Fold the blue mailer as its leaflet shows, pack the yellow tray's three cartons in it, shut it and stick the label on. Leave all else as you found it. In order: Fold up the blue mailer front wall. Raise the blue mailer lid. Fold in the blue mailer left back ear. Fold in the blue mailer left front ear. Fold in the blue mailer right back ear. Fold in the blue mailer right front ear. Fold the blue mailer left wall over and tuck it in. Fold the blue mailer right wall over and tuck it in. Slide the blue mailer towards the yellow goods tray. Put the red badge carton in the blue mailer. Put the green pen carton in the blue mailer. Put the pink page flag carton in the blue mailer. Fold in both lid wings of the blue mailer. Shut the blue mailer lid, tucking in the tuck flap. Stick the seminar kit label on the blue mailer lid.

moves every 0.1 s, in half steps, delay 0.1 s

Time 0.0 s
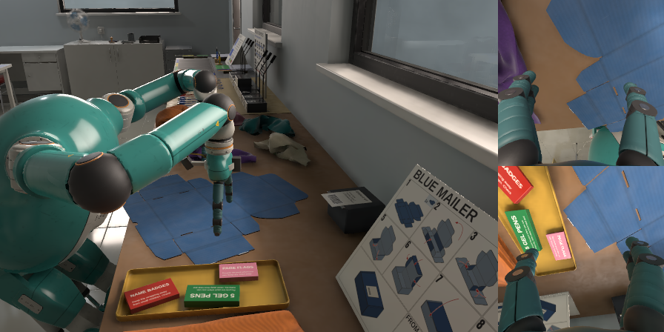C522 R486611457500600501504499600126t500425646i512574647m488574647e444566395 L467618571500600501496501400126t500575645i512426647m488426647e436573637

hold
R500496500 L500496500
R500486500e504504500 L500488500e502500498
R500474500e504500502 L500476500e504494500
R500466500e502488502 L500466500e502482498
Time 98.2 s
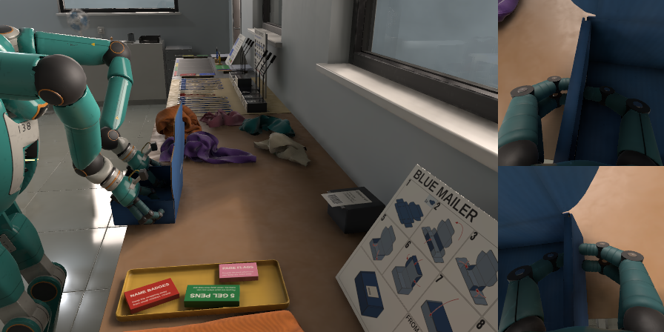C522 R441636497568572511505510401006t500484628i512506632m488508626e414534447 L433641560567572519519508402005t500511627i512489629m488489629e392543597

R498526502478498501500t500506498i500490495
R498530500t500504499
R496528499e500524502
R496524499e501524494
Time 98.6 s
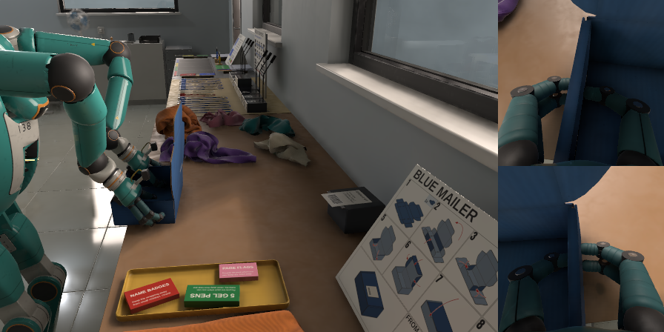C522 R441639497569573505506501400005t500485627i512506632m488508626e414536452 L433641560566572519519508402005t500511627i512489629m488489629e392543597

Rt500505498i500489494m500502502e501522496
hold
hold
R498514500 L495512503
R498508500 L495508503
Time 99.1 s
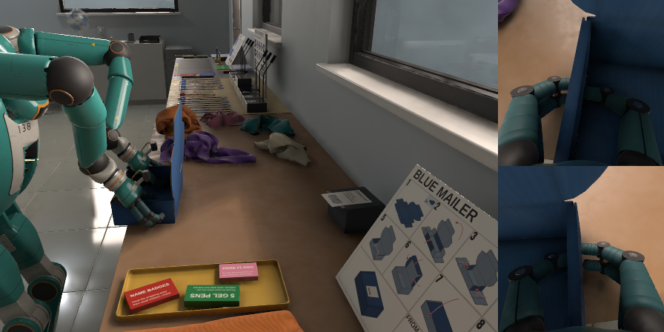C522 R441639497568574505506501400006t500485627i512506632m488510628e414537450 L433641560566572519519508402005t500511627i512489629m488489629e392543597

R498504500 L495504503
R500502500 L497502504498502500500
R512502502498496498500 L505502505498500500500
R526502504498494498500 L515504506498498500500t500491494i500510495m500509496
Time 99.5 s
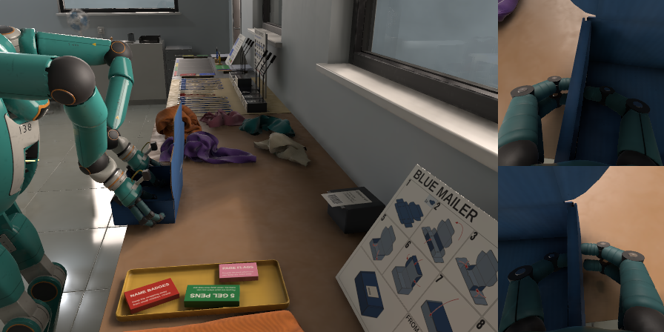C522 R441639497567574505506501400006t500485627i512506632m488510628e414537450 L433640560566572519519509402005t500511627i512489630m488489629e393543598

R540502506498494500500 L525504506498496500500t500493496i500508497m500507498
R546504506498492500500 L527504506498494500500
R540504506498492500500 L523504505498494500500m500507497
R530504504498494500500 L516504504i500508496
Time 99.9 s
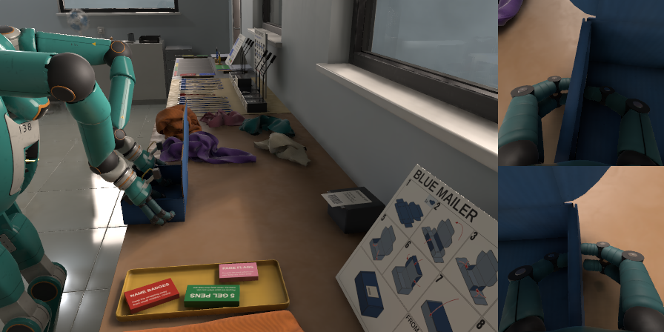C522 R449639499568573507510501401006t500485628i512506632m488510628e414535450 L438640561565572522523508403005t500511628i512489630m488489630e393543597

R516504502 L508504501498500500500
L502504500
Lt500492494i500509495m500508496
Lt500493495i500508496m500507497
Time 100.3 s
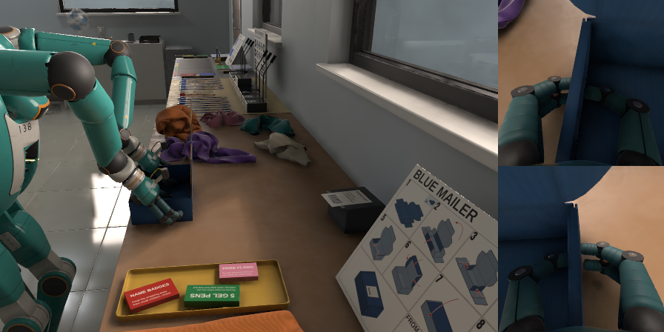C522 R453639499567573509513500401006t500484628i512506632m488510628e414535451 L440640562565573523526508404005t500511628i512489630m488489630e393543596

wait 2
B503498500
Lt500491494i500509495m500508496 B510493500
Lt500493495i500508496m500507497 B520486500
B530479500
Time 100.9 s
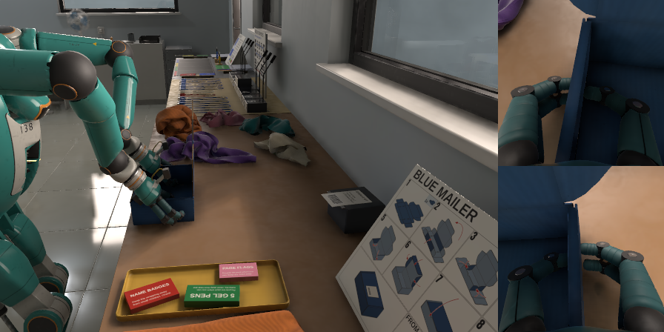C522 R457638497568573509513500401006t500484628i512506632m488510628e419535449 L444640560565572523526508404005t500511628i512489630m488489630e398543594

B539473500
B543470500
Lt500491494i500509495m500508496 B545468500
Lt500490494i500510495m500509496 B544469500
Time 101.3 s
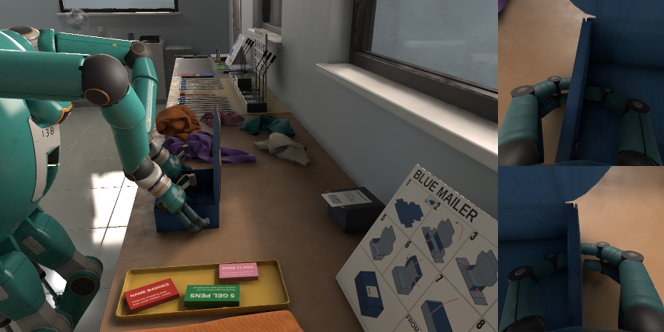C522 R475639488567573509513500401006t500484628i512506632m488510628e434535441 L462640551565573523526508404005t500511628i512489630m488489630e412543586

Lt500489493i500511494m500510495 B540472500
B534476500
B525482500
B515490500
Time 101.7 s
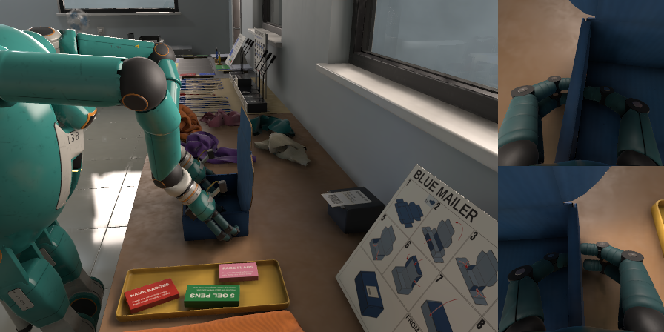C522 R495639478567574509513500401006t500484628i512506632m488510628e456535430 L482640540565573523526508404005t500511628i512489630m488488630e434542575

hold
hold
R498498502500500500500 L498500502500500500500 B500500500
B500500500
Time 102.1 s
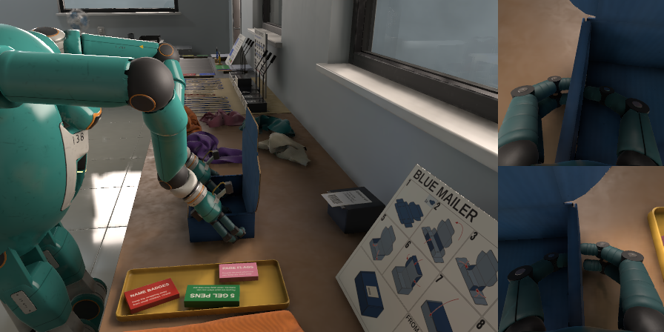C522 R495638478567574509513500401006t500484628i512506632m488510628e457535429 L482640540564573524526508404005t500511628i512489630m488489630e436543574

hold
L502500500
hold
hold
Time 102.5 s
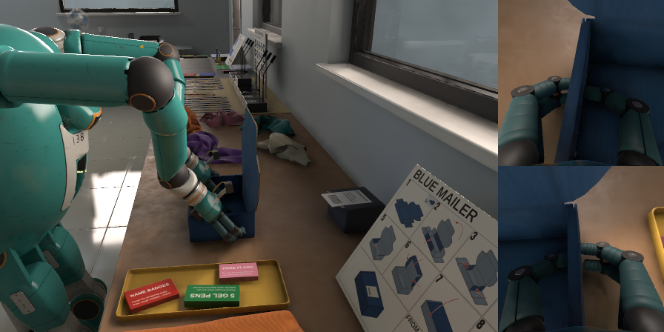C522 R496638478567574509513500401006t500484628i512506632m488510628e457534429 L483640540565573524526508404005t500511628i512489630m488489630e436543574

hold
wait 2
Rt500505498i500492496 Lt500491494i500509496m500508496
R500502500t500502499i500497499 Lt500497498i500504499m500503499
Rt500499500i500501500 Lt500501500i500499500m500499500
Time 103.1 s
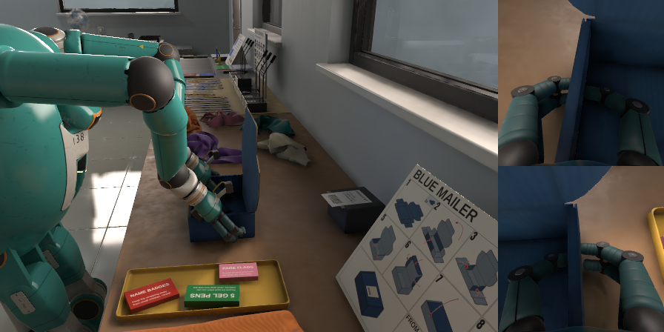C522 R496638478567574509513500401007t500484628i512506633m488510628e457534429 L483640540565573524526508404005t500511628i512489631m488488630e436542574

Rt500498500i500502500m500502500 Lt500502500i500498500m500498500
Rt500497500i500503499m500504500 Lt500503500i500497500m500497500
Rt500496500i500504499m500505500 Lt500504500i500496500m500496500
Rt500489501i500516498m500512501 Lt500512502i500488500m500489500
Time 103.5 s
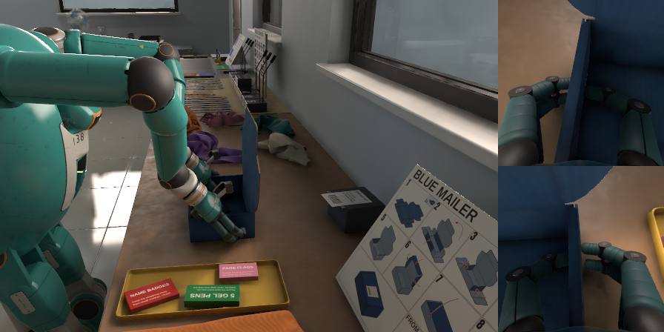C522 R496638478567574509513500401013t500481628i512509632m488513628e457534429 L483640540565573523526508404012t500514628i512486631m488485631e436542574

Rt500484503i500518499m500518503 Lt500518501i500483500m500484500
Rt500488502i500517499m500515502 Lt500515501
Rt500495501i500512499
R498496500 L498496500
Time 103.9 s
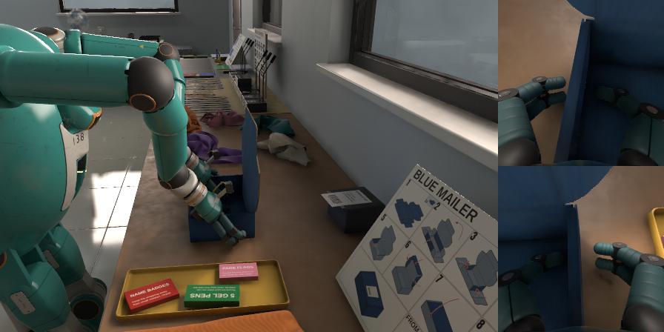C522 R496638478567574509513500401045t500467630i512528631m488530630e457534429 L483640540565573523526508404044t500531630i512470631m488470631e436542574

R484462498 L482460497
R467422493t500501499i500501500 L462418497
R453402489 L447400501
R448408484 L440406508
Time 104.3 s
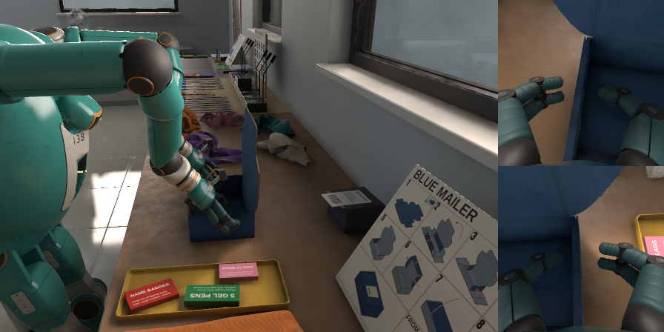C522 R489624476567573509513500401046t500468630i512531631m488531630e456522425 L476625539565572523525508404046t500532630i512469631m488469631e435531578

R456424484 L434414527
R466442485 L431420547498498500500
R479468491 L448428541482496501500
R492490497 L473436520461492503500
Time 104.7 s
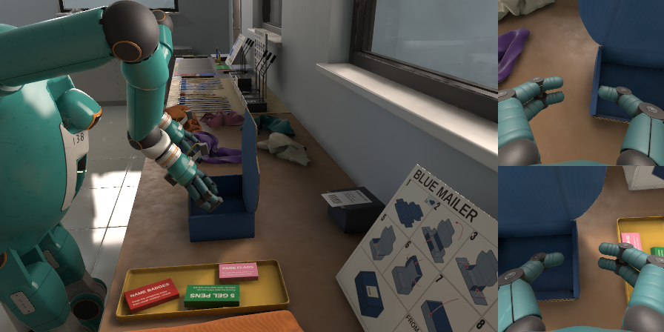C522 R482611473567573509513500401046t500468629i512531631m488531630e454512421 L463609545565573521526505403046t500532630i512469631m488469631e430520587

L487440506447488501500
L492442503441486502500
L491444505439486501500
L493444505437488501500
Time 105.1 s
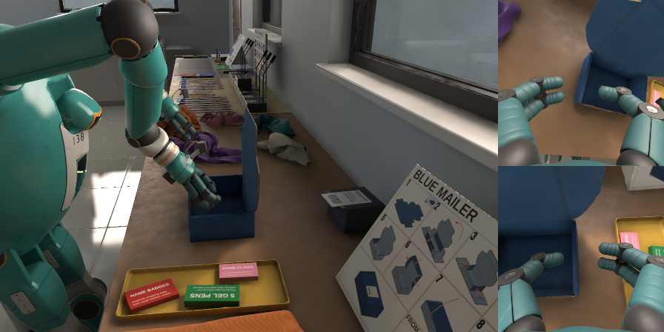C522 R482611473567574509513500401046t500468629i512531631m488531630e454511421 L459594546564577492536462415046t500532630i512469631m488469631e406510611

L493448505435488501500
L493450503435486501500
L493454503437488501500
R500500500 L496456501437488501500
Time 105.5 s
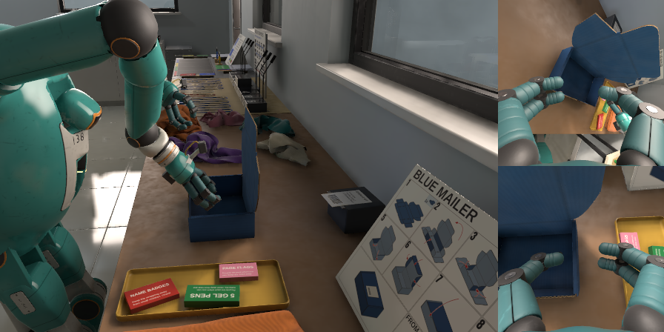C522 R482611473567574509513500401046t500468629i512531631m488531630e454511421 L458583546566566463543427447046t500532630i512469631m488469631e383511623

L496462501441488500500
L498470502447490501500
L498476502453492501500
L498482500462492501500
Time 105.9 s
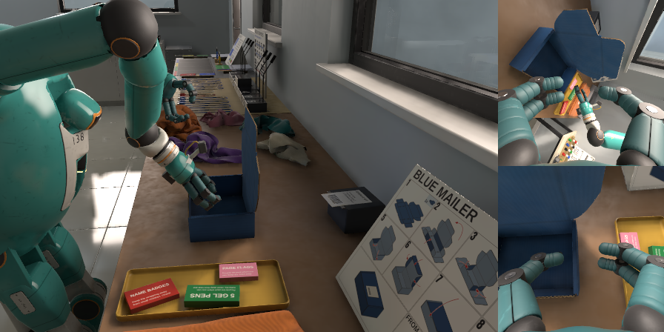C522 R481611473567574509513500401046t500468629i512531631m488531630e454511421 L457576546569549447546414479046t500532630i512469631m488469631e373515626

L498486500470494500500e479524507
L498486500472494500500e481526505
L500486498472494500500e480530509
L500490500470494500500
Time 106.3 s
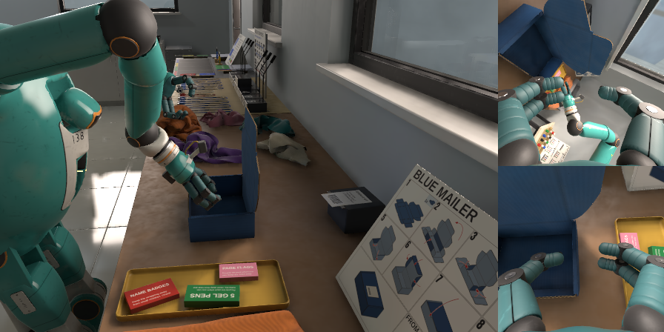C522 R482611473567573509513500401046t500468629i512531631m488531630e453510421 L457572546572536440546411502046t500532630i512469631m488469631e367520628

L500490500470494500500
L500486500470492500500
L500490498470492500500
L500490498470492500500
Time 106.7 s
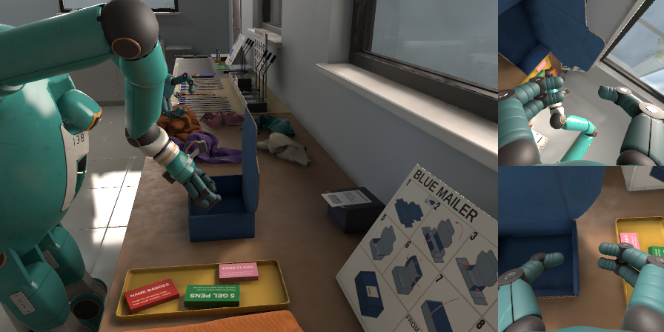C522 R481611473567574509513500401046t500468629i512531631m488531630e454511421 L456569545575521437546415526046t500532630i512469631m488469631e361534630

L500492500465492501500
L500494502468494499500
L500496502484496500500
L500498500496498499500
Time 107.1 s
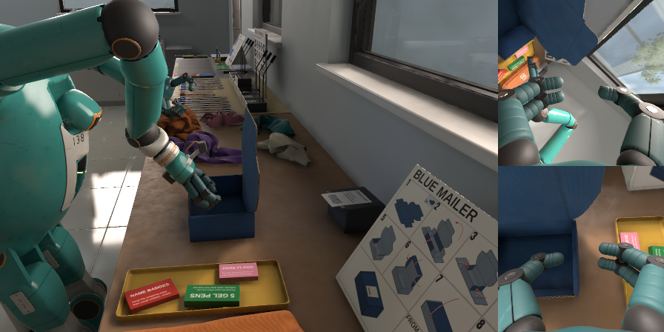C522 R481611473567574509513500401046t500468629i512531631m488531630e454511421 L456568545577509437545423545046t500532630i512469631m488469631e356549630

hold
hold
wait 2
R500498502
hold
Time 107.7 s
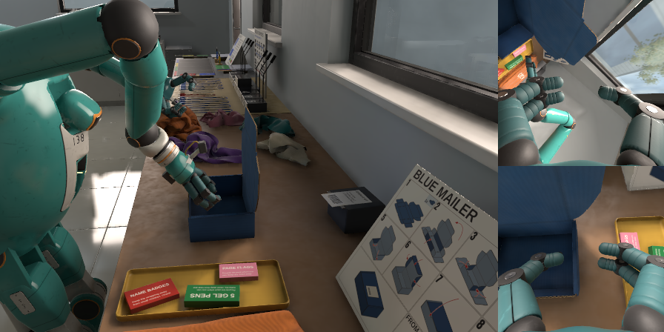C522 R481611473567574509513500401046t500468629i512531631m488531630e454511421 L456567545577508437545422545046t500532630i512469631m488469631e356549630

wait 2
Rt500499501i500501501m500501501
Rt500492508i500508508m500509508
Rt500477516i500523515m500523516
Rt500470515i500534514m500534515
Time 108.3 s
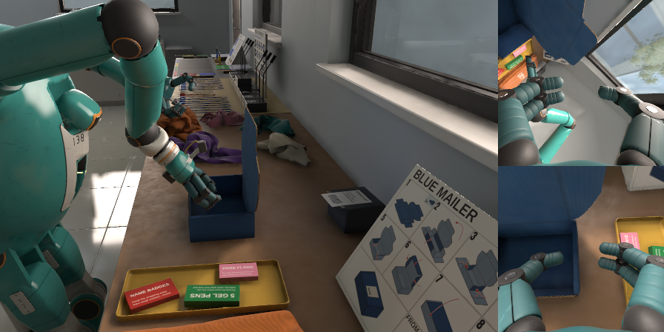C522 R481611473567574509513500401051t500466632i512534633m488533633e454511421 L456567545577508437545422545046t500532630i512469631m488469631e356549630

Rt500471508i500529508m500529508
Rt500479501m500516502
Rt500488499i500509500m500509499
Rt500494499
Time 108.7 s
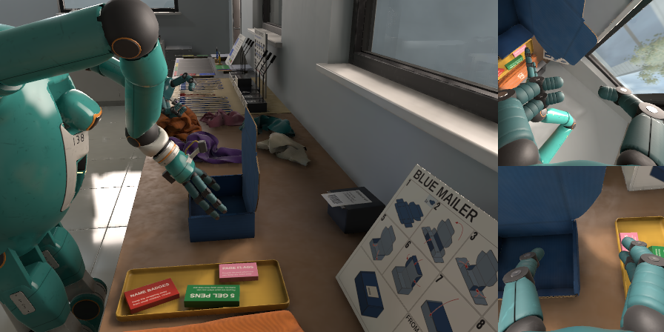C522 R481611473567574509513500401121t500431647i512569647m488569647e454511421 L456567545577508437545422545046t500532630i512469631m488469631e356549630

hold
E494500
E474500
E446500
E427500
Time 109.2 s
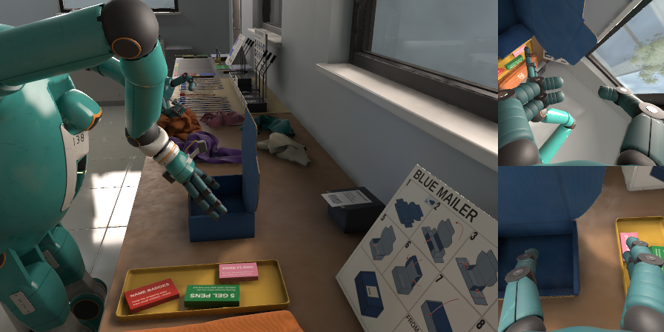C522 R481611473567574509513500401126t500425646i512574647m488573647e454511421 L456567545577508437545422545046t500532630i512469631m488469631e356549630

E429500
E452500
hold
hold
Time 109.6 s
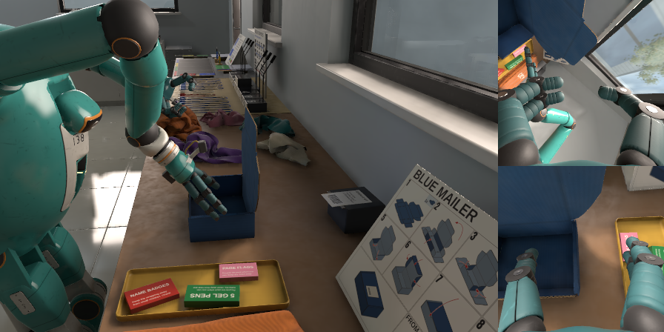C522 R481611473567574509513500401126t500425646i512574647m488573647e454511421 L456567545577508437545422545046t500532630i512469631m488469631e356549630

hold
hold
hold
hold
R490500484510528516500t500504500i500496500m500496500
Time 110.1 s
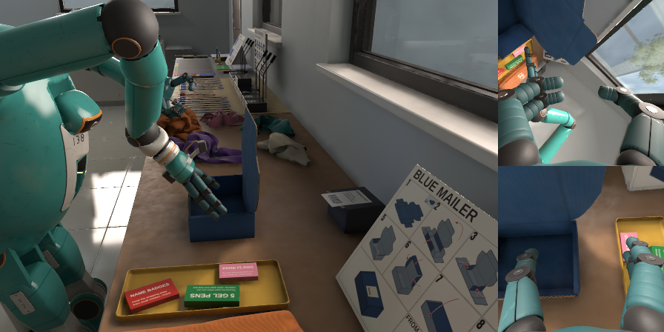C522 R482611473567574509513500401126t500425646i512574647m488573647e454511421 L456567545577508437545422545046t500532630i512469631m488469631e356549630

R481500467519558531500t500512500i500488500m500488500
R479500461520566537500m500488500
R479502459521566539500t500510499i500490499m500489499
R479500459522568536500t500507499i500490499m500489499
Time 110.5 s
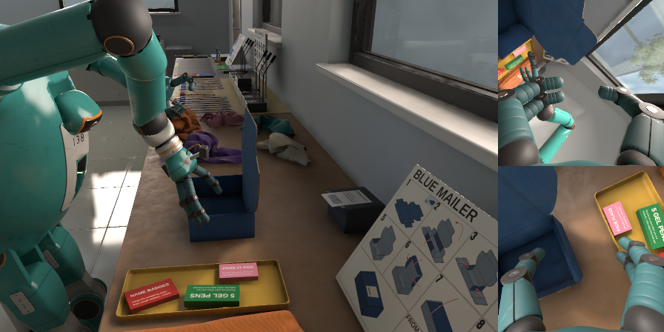C522 R477611465546589494465512407107t500437646i512561647m488560647e452508414 L456567545577508437545422545046t500532630i512469631m488469631e356549630

R477502458520568537500t500506500i500489500m500488500
R476506456521566539500t500506500i500488500m500488500
R478506454522566536500t500507500i500490500m500494500
R477506452520568535500t500508500i500495500m500495500
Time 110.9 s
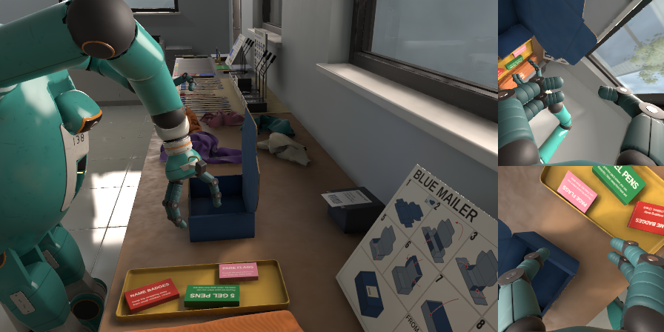C522 R471612455516599494421509440085t500445646i512548647m488547646e448509401 L456568545577508437545422545046t500532630i512469631m488469631e356549630

R473508451518568529500t500508500i500496500
R471510451512572516500t500498500i500498500
R471512449503576505500t500502500i500494500m500494500e473500459
R469514449500578502500t500504500i500499500m500499500e472498463
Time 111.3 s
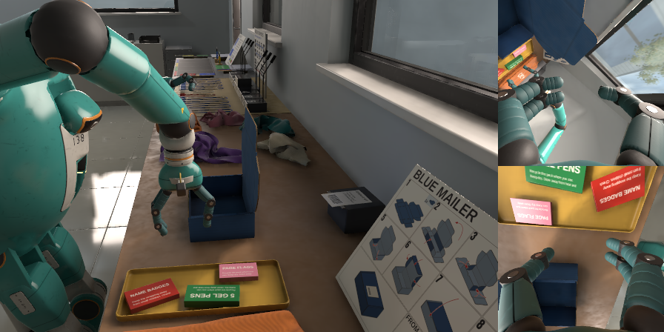C522 R465615444500600500400500492078t500449646i512544647m488544646e442511389 L456567545577508437545422545046t500532630i512469631m488469631e356549630

R469516449500578500500t500502500e471502461 Le502494502
R468522445498580500500t500506500i500497500m500497500e473508459
R468522445500580500500t500502500i500501500m500501500e468510458
R468522445500580500500t500502500e464508457
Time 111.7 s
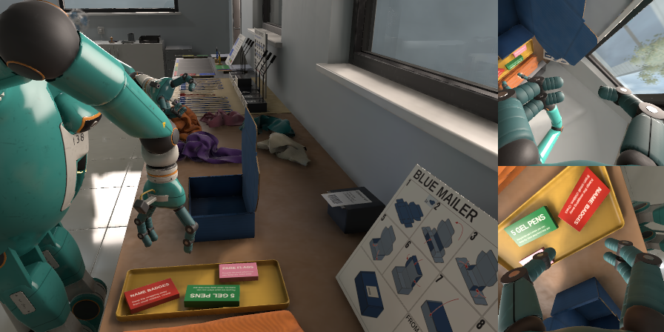C522 R459618434500600500410500544071t500454646i512542647m488542646e437512382 L456568545577508437545423545046t500532630i512469631m488469631e356548630

R468524447500576500500e465510460
R472522453500564500500
R478516464500550500500
R488508480498528500500
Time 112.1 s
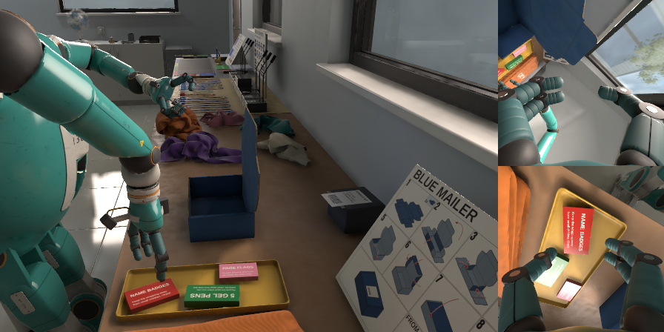C522 R452623423500600500445500583072t500455646i512544647m488543646e429514373 L456567545577508437545422545046t500532630i512469631m488469631e356548630

hold
R500500500500500500500
hold
R500504500500500500500
R502520502
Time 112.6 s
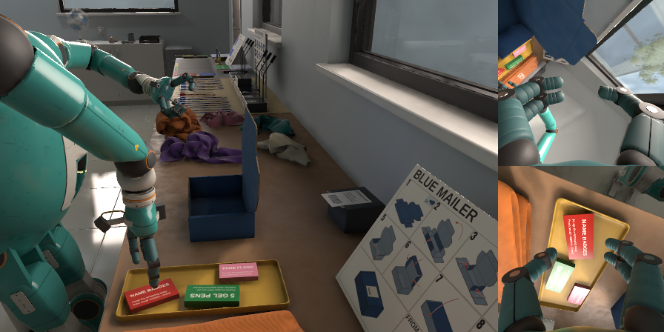C522 R451624421500600500452500588072t500455646i512544647m488544646e427515371 L456567545577508437545422545046t500532630i512469631m488469631e356548630

R504536501
R502544502
R500544502
R500536500
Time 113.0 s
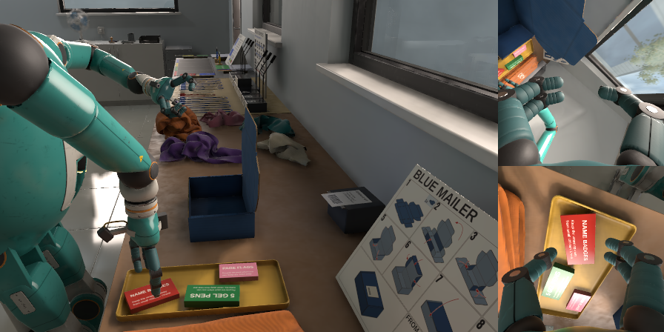C522 R452631421500600500452500588072t500455646i512544647m488544646e431519373 L456568545577508437545422545046t500532630i512469631m488469631e356548630

R500526500
R500518500
R500512500
R500506498
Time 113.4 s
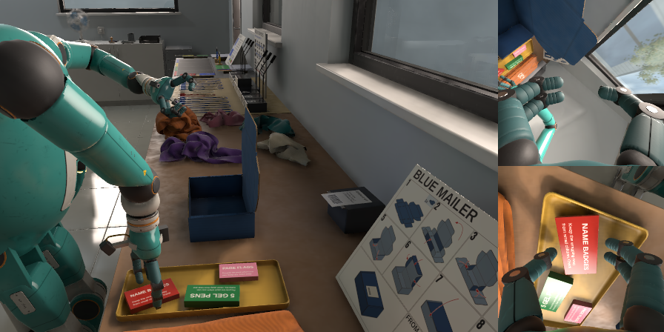C522 R452637422500600500452500588072t500455646i512544647m488544646e434523375 L456567545577508437545422545046t500532630i512469631m488469631e356548630

hold
R500500500
hold
Rt500504500i500496500m500496500
Rt500505500i500495500m500495500
Ri500495500m500495500
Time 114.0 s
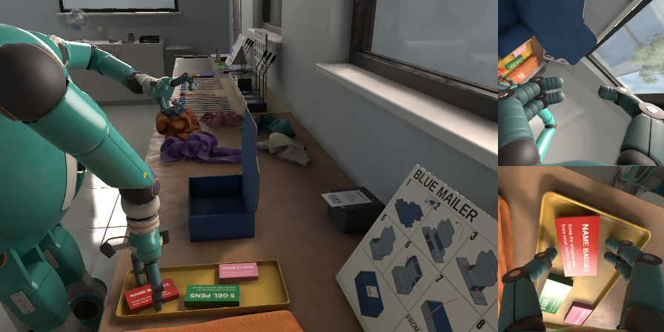C522 R452638421500600500452500588069t500456646i512542647m488542646e434523375 L456567545577508437545422545046t500532630i512469631m488469631e356548630

Rt500505500i500495500m500495500
Rt500505500i500495500m500495500
Rt500505500i500495500m500495500
Rt500505500i500495500m500495500
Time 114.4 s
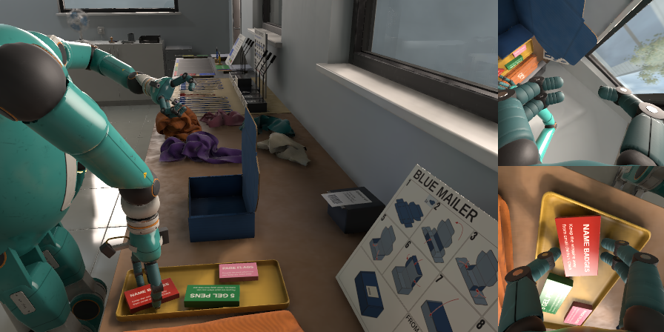C522 R452638421500600500452500588057t500462646i512536647m488536646e434523375 L456567545577508437545422545046t500532630i512469631m488469631e356548630

Rt500501500i500499500m500500501
Rt500505499i500496499m500497500
Rt500511498i500493499m500493499
R502494500500498500500t500514497i500490498m500489498
R511466504500486500500i500490498
R527438511500474500500t500514497i500488498m500488498e486470493
